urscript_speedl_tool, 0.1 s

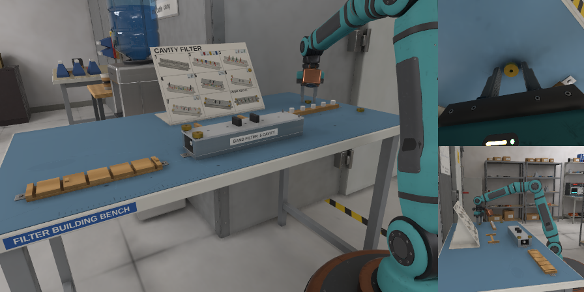R 387 278 1270, 0 100 0, 98 0 -22, 40. Camera 295, -1 36 93, 100 4 0

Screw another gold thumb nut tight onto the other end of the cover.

speedl(in_tool([-0.001, -0.002, 0.005, 0.00, 0.04, 0.00]), a=5)
rq_move(255)
